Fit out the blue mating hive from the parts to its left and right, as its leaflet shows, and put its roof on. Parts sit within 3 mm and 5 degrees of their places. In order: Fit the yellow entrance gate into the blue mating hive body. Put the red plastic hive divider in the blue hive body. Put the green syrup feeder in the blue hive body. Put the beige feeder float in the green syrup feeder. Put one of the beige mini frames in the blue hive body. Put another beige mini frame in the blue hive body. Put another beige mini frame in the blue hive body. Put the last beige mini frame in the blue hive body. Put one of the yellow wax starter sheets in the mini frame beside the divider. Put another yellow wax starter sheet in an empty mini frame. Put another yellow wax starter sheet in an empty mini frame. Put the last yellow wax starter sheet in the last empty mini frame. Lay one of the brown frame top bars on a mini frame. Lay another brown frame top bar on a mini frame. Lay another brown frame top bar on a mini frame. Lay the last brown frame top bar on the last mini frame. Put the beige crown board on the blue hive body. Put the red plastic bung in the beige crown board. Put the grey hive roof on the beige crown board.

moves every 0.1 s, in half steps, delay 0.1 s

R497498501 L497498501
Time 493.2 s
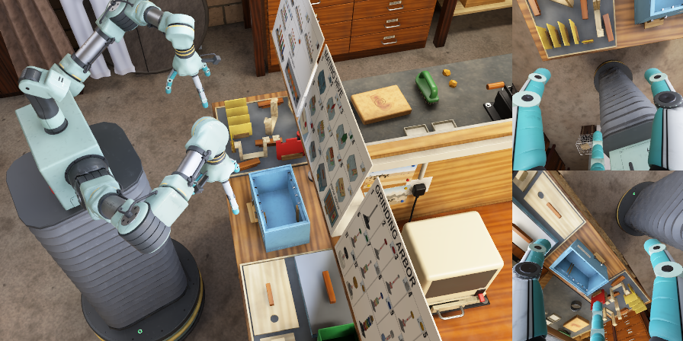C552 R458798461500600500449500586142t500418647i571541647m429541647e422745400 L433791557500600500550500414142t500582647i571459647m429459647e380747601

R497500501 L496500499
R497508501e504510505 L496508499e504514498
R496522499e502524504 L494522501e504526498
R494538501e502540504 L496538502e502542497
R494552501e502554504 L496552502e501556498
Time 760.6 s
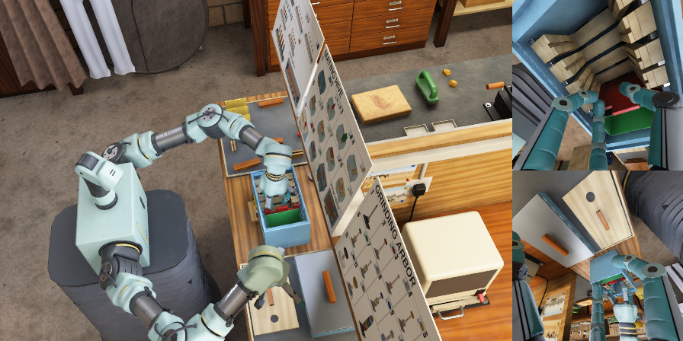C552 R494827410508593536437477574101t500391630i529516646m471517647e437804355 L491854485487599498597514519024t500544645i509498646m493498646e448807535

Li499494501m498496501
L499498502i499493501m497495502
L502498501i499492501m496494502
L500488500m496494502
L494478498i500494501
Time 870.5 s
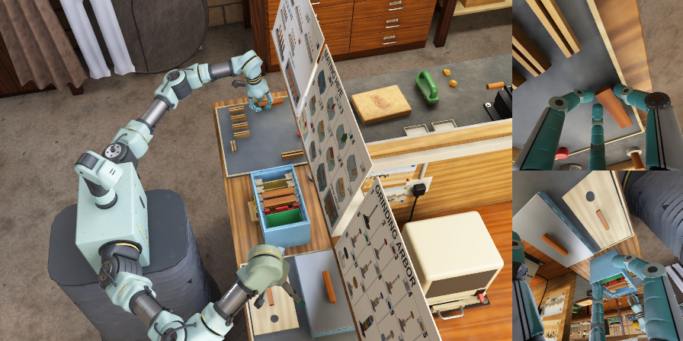C552 R494827410508593536437477574101t500391630i529516646m471517647e437804355 L484878617514599503479500598024t500533647i512493648m488493648e407831604

Lt500495499i494505497m505503498
Lt500493498i493507496m506505497
Lt500491498i493508496m506506497
Lt500490496i494508495m506507496
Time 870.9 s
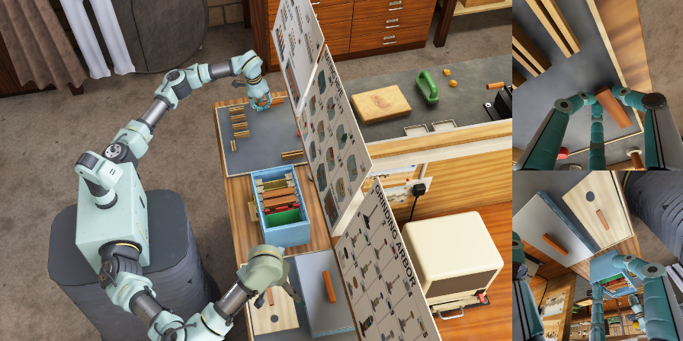C552 R494827410508593536437477574101t500391630i529516646m471517647e437804355 L484877617514599503479500598017t500532647i507495647m493495647e407831604

Lt500488496i495509495m506507496
Lt500487495m506508496
hold
hold
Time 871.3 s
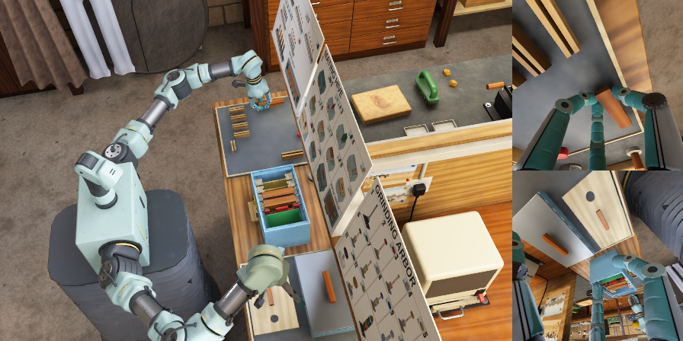C552 R494827410508593536437477574101t500391630i529516646m471517647e437804355 L484877617514599503479500598016t500532647i506496647m493496647e407831604

L496482495
L497468486
L496448462
L497434431502500501500
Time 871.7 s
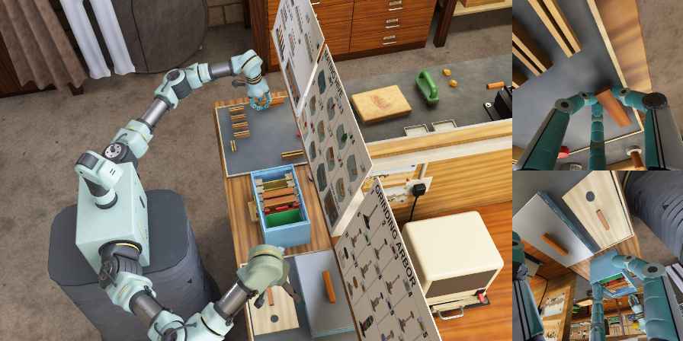C552 R494827410508593536437477574101t500391630i529516646m471517647e437804355 L484876616514599503479500598016t500532647i507496647m494496647e407830604

L495428401501500503500
L496428381
L495432368499500504500
L497436362499500504500
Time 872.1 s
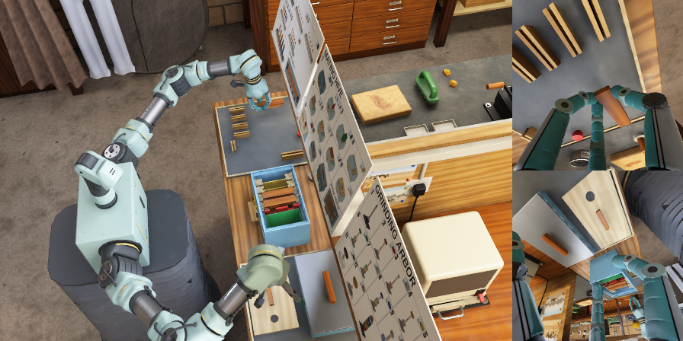C552 R494827410508593536437477574101t500391630i529516646m471517647e437804355 L484866604513599503479500598016t500532647i507496647m494496647e407825603

L496438359498502506500
L497440357498502506500
L497444357497502508500
L500446357
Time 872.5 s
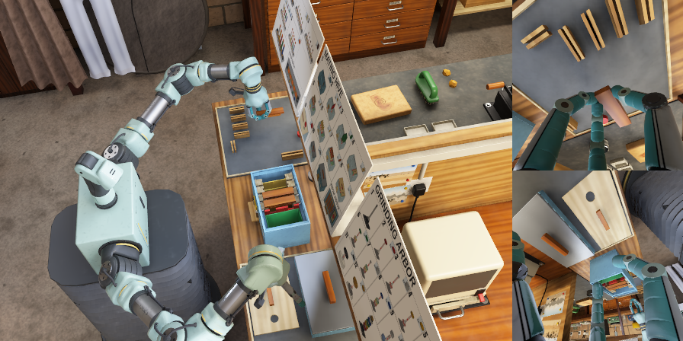C552 R494827410508593536437477574101t500391630i529516646m471517647e437804355 L484857583511599503480499598016t500532647i507496647m494496647e412820599

L500450357497500508500
L503450356
L503452356497502508500
L504454355497502508500
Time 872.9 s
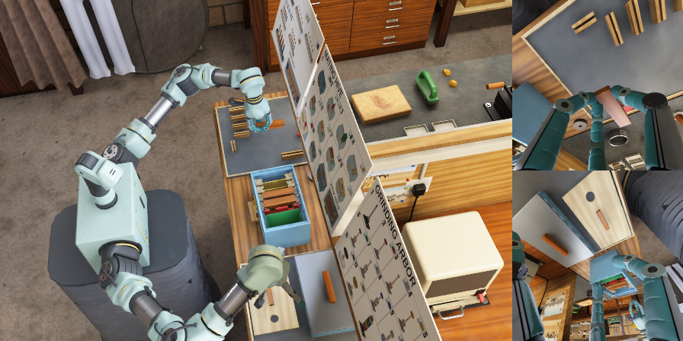C552 R494827410508593536437477574101t500391630i529516646m471517647e437804355 L484849562507600502480499598016t500532647i507496647m494496647e420814591

L504456355497502508500
L505460353
L505464353497500505500
L507466354497500505500e564482394
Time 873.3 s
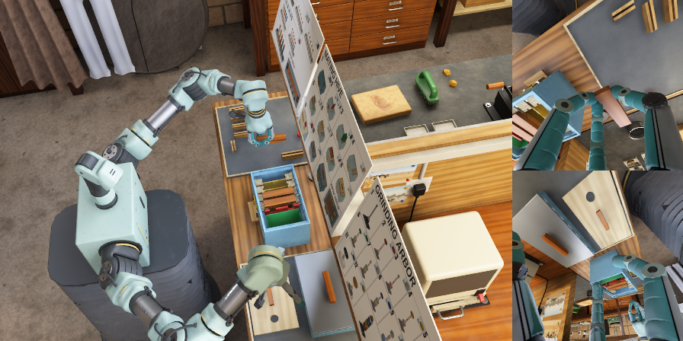C552 R494827410508593536437477574101t500391630i529516646m471517647e437804355 L485843539503600501481500598016t500532647i507496647m494496647e430808579

L508474352498500506500
L509484353
L508500360498502503500
L506512370
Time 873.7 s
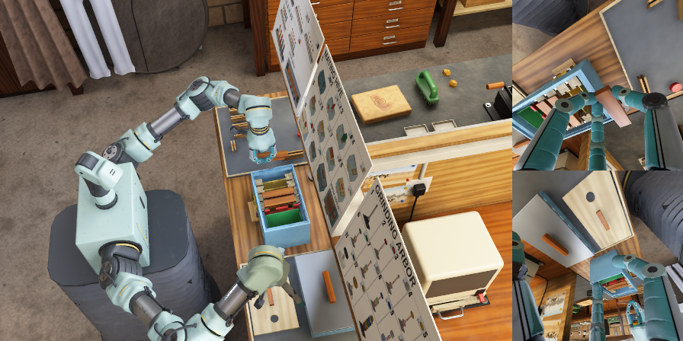C552 R494827410508593536437477574101t500391630i529516646m471517647e437804355 L486839517500600500481500598016t500532647i507496647m494496647e439805562

L504522398
L502524427
L502518461
hold
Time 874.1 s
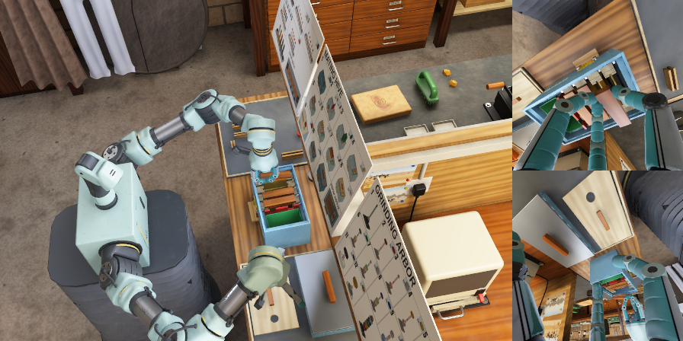C552 R494827410508593536437477574101t500391630i529516646m471517647e437804355 L487841499499600500482500598016t500532647i507496647m494496647e445806549

hold
hold
hold
hold
hold
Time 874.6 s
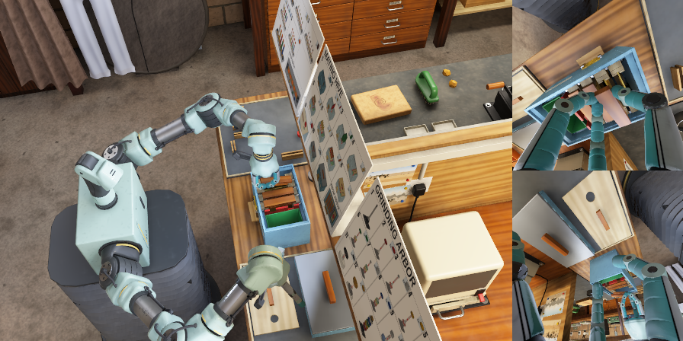C552 R494827410508593536437477574101t500391630i529516646m471517647e437804355 L488843496499600499482500598016t500532647i507496647m494496647e445808548

L496498502
hold
L493500503501500496500
L492504505498500492500
L492512505
L492520505497500493500
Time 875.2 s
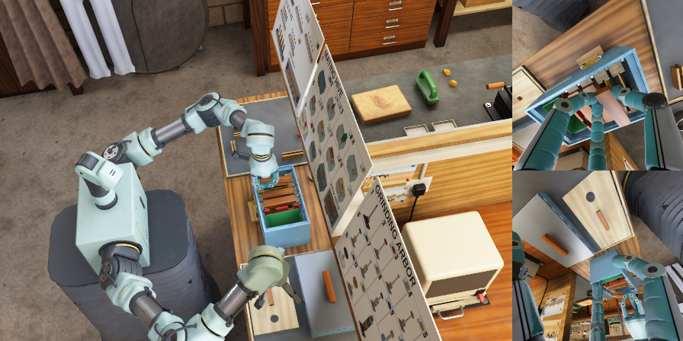C552 R494827410508593536437477574101t500391630i529516646m471517647e437804355 L487843496502600499482501598016t500532647i507496647m494496647e445808549

L493518503
hold
hold
hold
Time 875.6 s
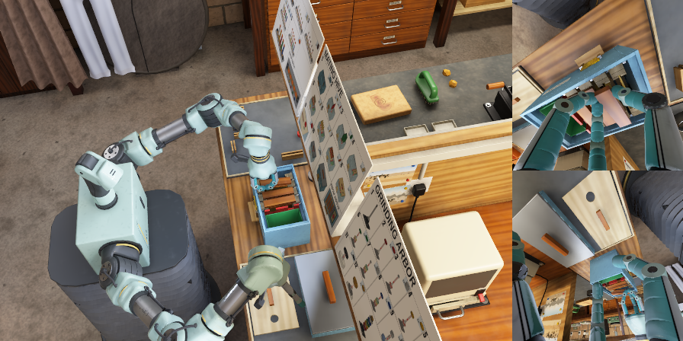C552 R494827410508593536437477574101t500391630i529516646m471517647e437804355 L487846497504600498482502598016t500532647i507496647m494496647e446811551

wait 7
L497498505
hold
hold
hold
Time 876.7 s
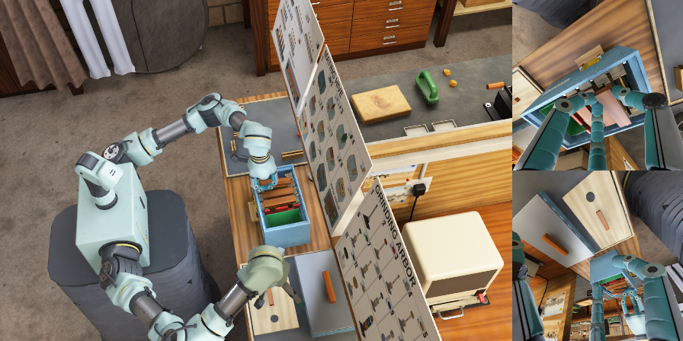C552 R494827410508593536437477574101t500391630i529516646m471517647e437804355 L487846497504600498482502598016t500532647i507496647m494496647e446811552

hold
L498500503
L498500506
L498504506
L499506504
L499512502
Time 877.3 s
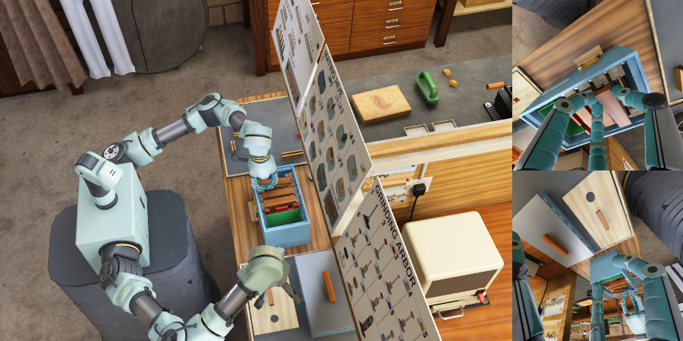C552 R494827410508593536437477574101t500391630i529516646m471517647e437804355 L487847497504600498482502598016t500532647i507496647m494496647e446812552

L497512501
L497510501
L497504501
L498502503
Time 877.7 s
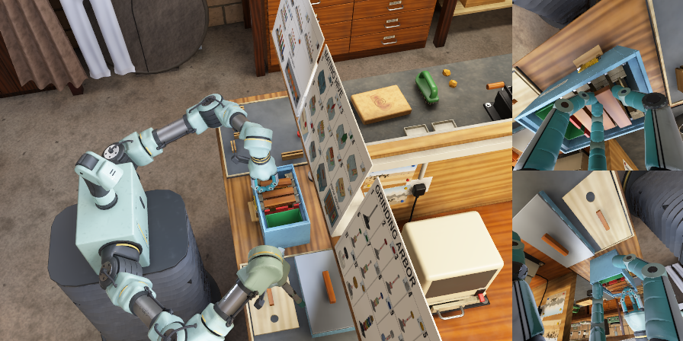C552 R494827410508593536437477574101t500391630i529516646m471517647e437804355 L487849497503600498482502598016t500532647i507496647m494496647e446813552

L497500505
hold
hold
hold
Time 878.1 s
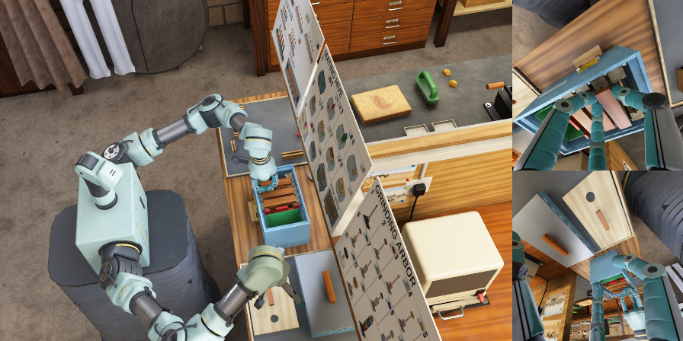C552 R494827410508593536437477574101t500391630i529516646m471517647e437804355 L487849498504600498482502598016t500532647i507496647m494496647e446814553

L497500501
L500500500500498500500
hold
L503498499500496500500
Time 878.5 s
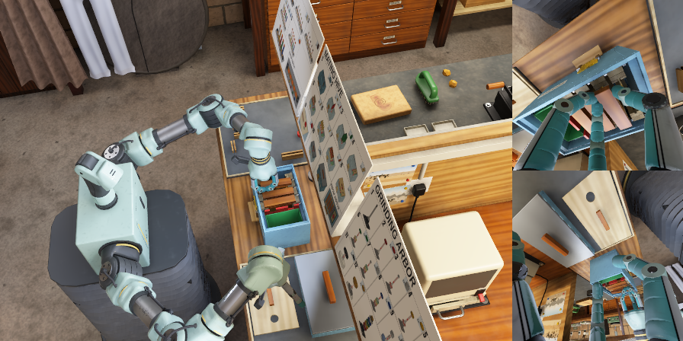C552 R494827410508593536437477574101t500391630i529516646m471517647e437804355 L487850498504600498481502598016t500532647i507496647m494496647e446814553

hold
L500498500
hold
hold
hold
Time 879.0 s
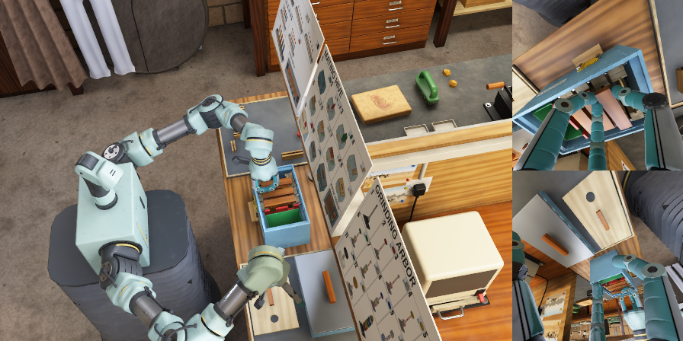C552 R494827410508593536437477574101t500391630i529516646m471517647e437804355 L488850497504600499480502598016t500532647i507496647m494496647e446814552

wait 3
L497494501499500504500
L496490499499502509500
L494482501500502512500
L494478501500502512500
L496480502499502509500
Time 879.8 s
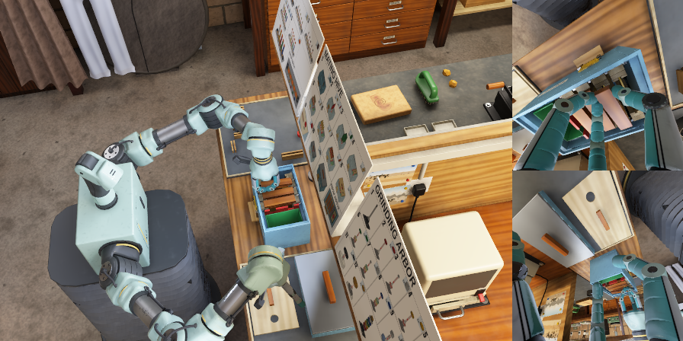C552 R494827410508593536437477574101t500391630i529516646m471517647e437804355 L488849497500600498480502598016t500532647i507496647m494496647e446813551

hold
hold
hold
hold
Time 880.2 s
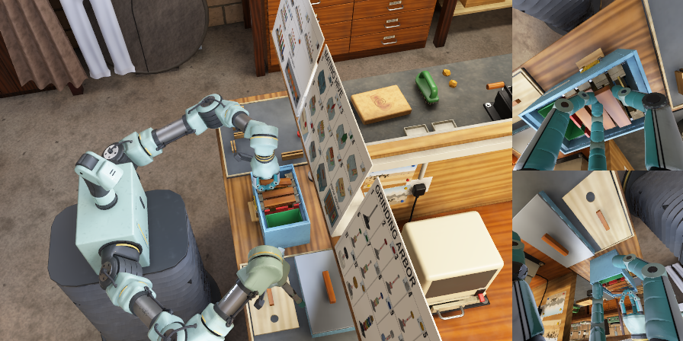C552 R494827410508593536437477574101t500391630i529516646m471517647e437804355 L487847497496600498481501598016t500532647i507496647m494496647e446810549

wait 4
L496496502501500496500
L494496501501500491500
L494496501500500488500
L494496501500500488500
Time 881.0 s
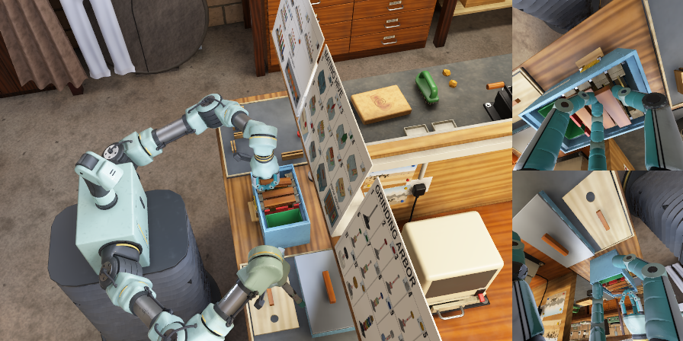C552 R494827410508593536437477574101t500391630i529516646m471517647e437804355 L487846497498600498481501598016t500532647i507496647m494496647e446810550

hold
hold
L497498501499500497500
hold
